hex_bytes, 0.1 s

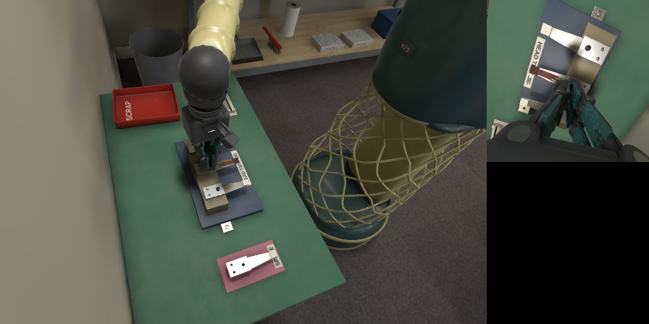R -28 532 385, 1 100 0, -89 1 -45, 7. Camera 605, 9 81 57, 99 -11 0

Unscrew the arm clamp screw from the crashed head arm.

80382A7FF7E980B59AF10
